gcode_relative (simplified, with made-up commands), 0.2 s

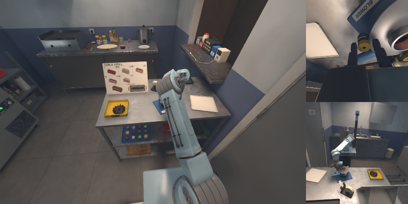R 686 -101 982, 0 0 -100, 17 99 0, 34. Base. Head -6 44. Camera 22 176 1582, 71 -7 -70, -10 -100 0

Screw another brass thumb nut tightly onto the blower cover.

G91 G1 X6.4 Y0.4 Z0.6 A0.1 B0.0 C23.8 S34.2
